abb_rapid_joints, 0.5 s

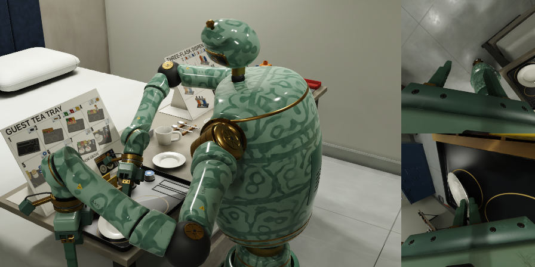R joints 104 6 -118 98 -87 25 68, 410 142 52, -9 66 -75, 12 -74 -66, 6. L joints -34 75 68 113 149 -148 93, 328 531 198, 0 0 -100, 38 -93 0, 70. Torso joints 244. Base. Camera -199 1261 903, 28 -85 -44, -95 -31 0
T_ROB_R: MoveAbsJ [104.4,6.1,-117.8,98.0,-86.6,24.8,67.9], vmax, fine, tool0;
T_ROB_R: g_MoveTo 6.3;
T_ROB_L: MoveAbsJ [-34.2,74.7,67.7,113.5,148.6,-148.2,92.6], vmax, fine, tool0;
T_ROB_L: g_MoveTo 69.9;
Set_torso [243.9];
Set_base [0.0,0.0,0.0];

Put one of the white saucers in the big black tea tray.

T_ROB_R: MoveAbsJ [102.6,4.2,-119.6,95.7,-87.9,24.4,68.6], vmax, fine, tool0;
T_ROB_R: g_MoveTo 21.9;
T_ROB_L: MoveAbsJ [-34.3,74.7,67.9,113.5,148.7,-148.3,92.7], vmax, fine, tool0;
Set_base [0.0,0.1,0.0];
